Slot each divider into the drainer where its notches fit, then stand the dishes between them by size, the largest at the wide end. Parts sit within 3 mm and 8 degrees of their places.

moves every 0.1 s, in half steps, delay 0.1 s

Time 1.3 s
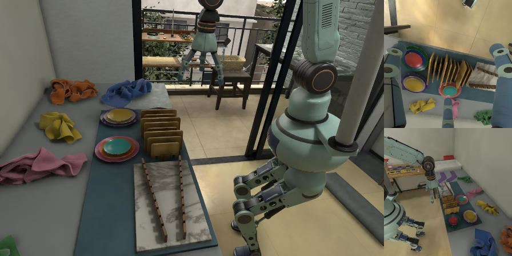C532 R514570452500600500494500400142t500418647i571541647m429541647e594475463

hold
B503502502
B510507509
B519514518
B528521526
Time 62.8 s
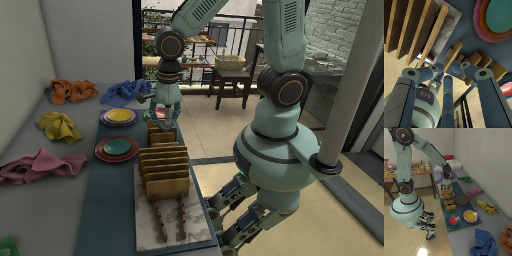C532 R487598408500600498478502598016t500484647i514508646m486508647e549475422

R485532591
R486550577
R490558549
R494554526
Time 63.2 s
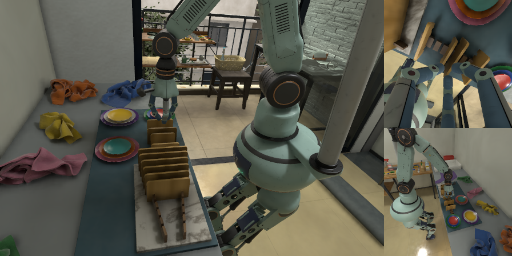C532 R483604428500600499478501598016t500484647i514508646m486508647e543477425

R499532510
R500512502502500500500
hold
hold
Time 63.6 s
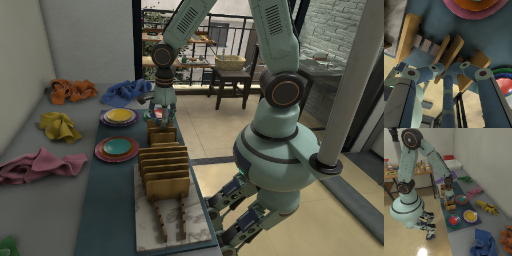C532 R483612431500600500478500598016t500484647i514508646m486508647e537480426

hold
hold
hold
hold
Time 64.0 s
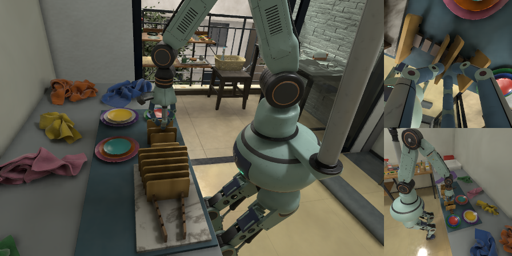C532 R483612431500600500478500598016t500484647i514508646m486508647e537480426

hold
R500516500
R500528500t500505500i496498500m504497500
R500524500
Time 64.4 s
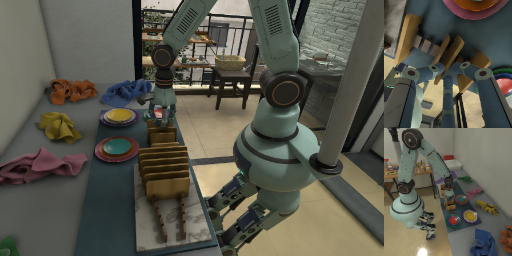C532 R483613431500600500478500598016t500484647i514508646m486508647e536481426

R500512500t500505500i496498500m505497500
Rt500500499i500499500m505497500
Ri501500500m505497500
Rt500500499m505496499
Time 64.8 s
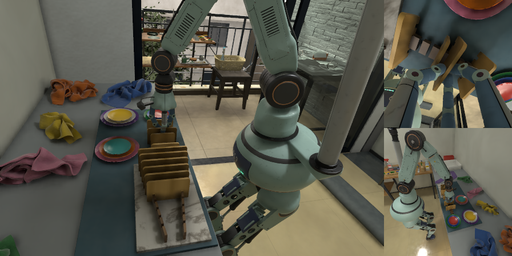C532 R483616431500600500478500598009t500487647i511507647m490507647e533482427

Rt500503499i496498498m504497497
Rt500510496i488493494m511493493
Rt500516492i482489488m517489487
R500498500t500517491i483489488m518488486
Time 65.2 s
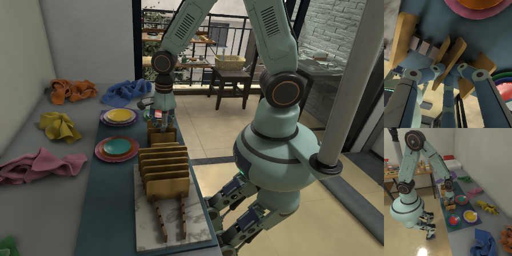C532 R483616431500600500478500598004t500487647i508506646m494505646e533482427

R500482500i483489488m517488487
R500462500
R500440500502500500500
R500422498504500500500
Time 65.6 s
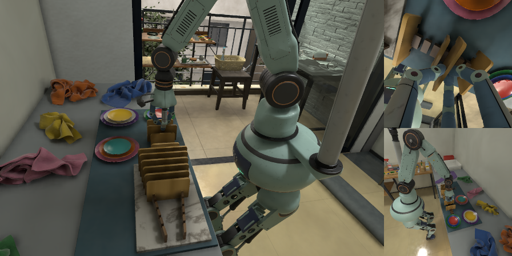C532 R483614431500600500478500598002t500488646i506505645m495505646e536480426

R501410486506500500500
R504412468508500501500
R511436437510500501500
R515464411510500501500
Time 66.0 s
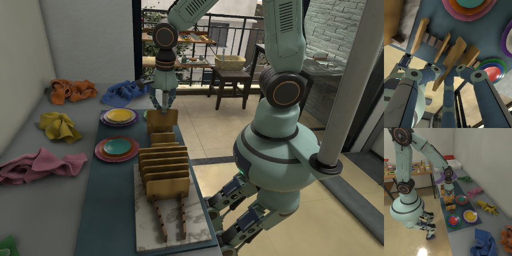C532 R483594428499600504478496597001t500488646i506505645m495505646e551475425

R515486401508500503500
R515496399508498503500
R518500395508498501500
R518502395506500500500
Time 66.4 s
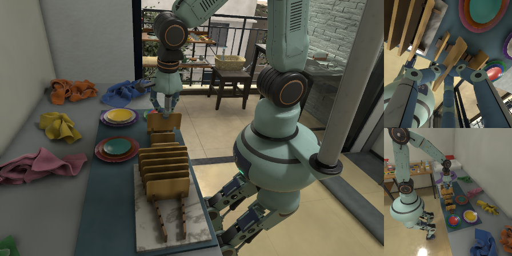C532 R486589410497599511478488597001t500488646i506505645m495505646e555474422

R518502397506500500500
R518502397506500500500m516488488
R518502395506500500500
R518502393506500502500
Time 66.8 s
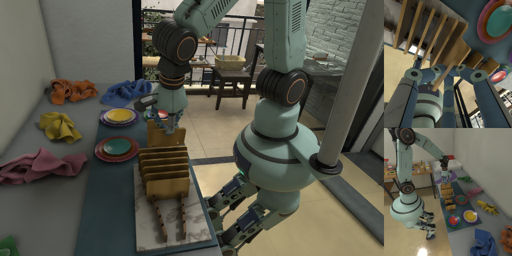C532 R491589385496598518478481596001t500488646i506505645m495505646e550476415

R518504395506500502500
R518506397506500500500
R515514401506500500500
R512526415506500500500
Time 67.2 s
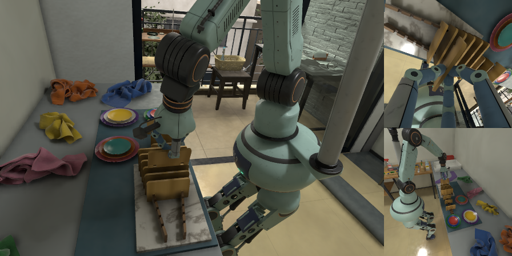C532 R495589364494597523478476594001t500488646i506505645m495504646e544480403

R508548450
R503566486
R500560504
R500546506
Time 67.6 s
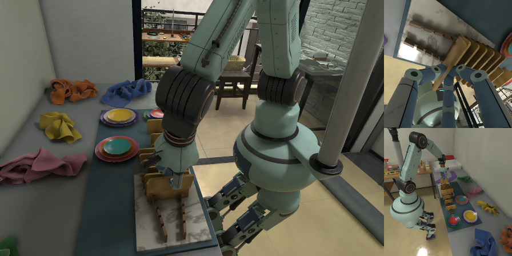C532 R497599350494596527478472593001t500488646i506505645m495504646e539487392

R500524502t500517491m515488489
hold
R500500502
Rt500516491m518488486
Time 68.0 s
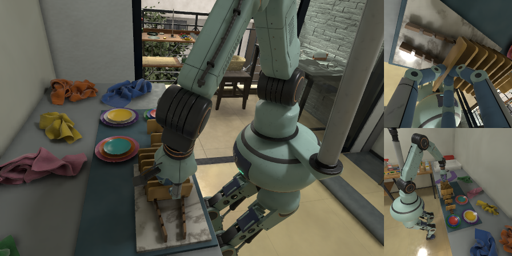C532 R497606350494596527478473594001t500488646i506505645m495505646e537489390

hold
R500504502
R502508502
R502510502
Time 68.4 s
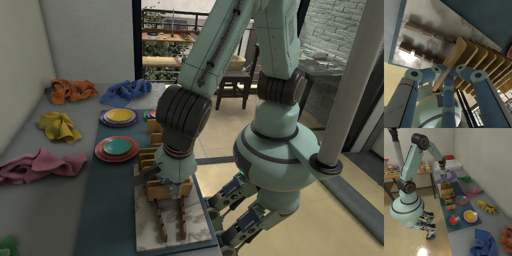C532 R497606351494596527478473594001t500488646i506505645m495505646e537489390

R500510504
R498510504
R498510502
R500510502
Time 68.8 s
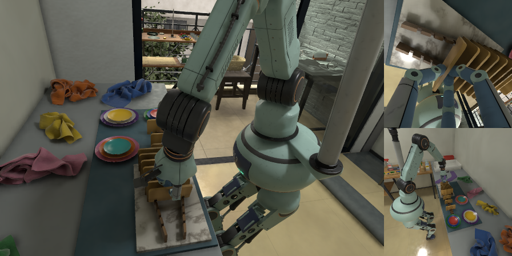C532 R497608351494596527478473594001t500488646i506505645m495505646e537490389

R500508502
R500506500
R502504496
R502502494
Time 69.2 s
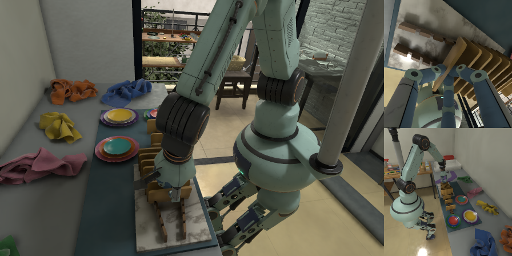C532 R497610352494596527478473594001t500488646i506505645m495505646e536490388

R500502494498500500500
R498502502492500499500
R497500510484500497500
R499500514482500497500
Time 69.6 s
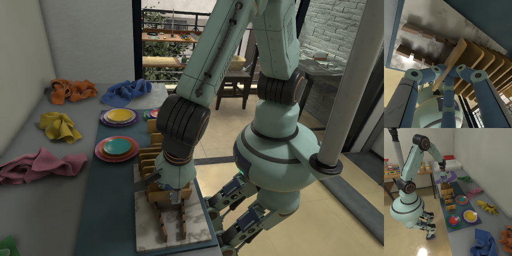C532 R497611351494597524478475594002t500488646i506505645m495505646e536490389

R499502512480500497500
R499502512480500495500
R497502514480500495500
R497504512482500495500
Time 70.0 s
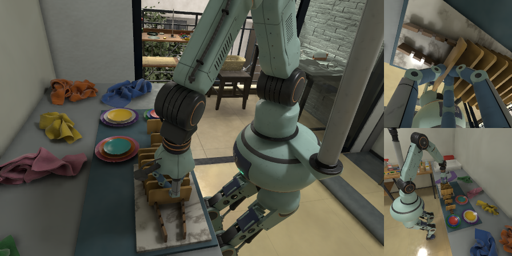C532 R497611353498599510477490597001t500488646i506505645m495505646e537487395

R497504510482500497500
R499506510484500497500
R500508506
R500508500t500511495i489493493m512492492
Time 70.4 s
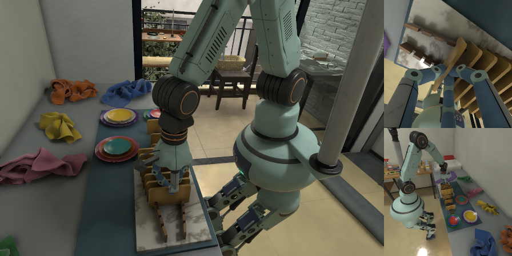C532 R496612355500600498477502597001t500488646i506505645m495505646e537485400

R500506498t500502499i497498499m503498499
R500504498t500498500i501501500m499501500
Rt500497500i502501500m498501500
hold
